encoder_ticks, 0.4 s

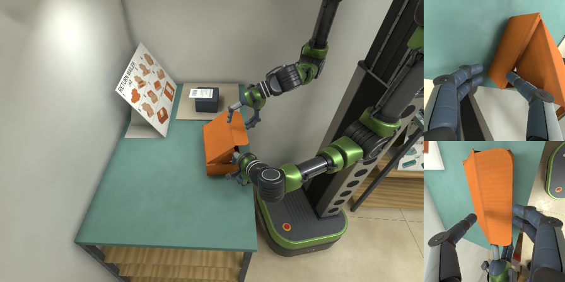R joints -46 -6 121 -47 -71 -131, 458 0 1033, 39 -4 -92, -91 9 -39, 61, tips 0 -40 146, 12 38 147, -12 38 147. L joints 14 1 90 72 -90 92, 494 141 923, 11 -52 -84, 22 -81 54, 40, tips 0 29 146, 12 -28 146, -12 -28 147. Torso joints 739. Base. Camera 673 651 1646, -11 -68 -73, -98 18 -2
1524,1977,3419,1508,1238,556,61,0,-40,146,12,38,147,-12,38,147,2209,2055,3075,2871,1019,3098,40,0,29,146,12,-28,146,-12,-28,147,739,0,0,2048

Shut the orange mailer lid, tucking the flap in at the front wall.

1539,1983,3386,1511,1266,568,62,0,-40,146,12,39,147,-12,39,147,2202,2057,3069,2858,1027,3100,25,0,24,145,12,-28,146,-12,-28,147,738,0,0,2048
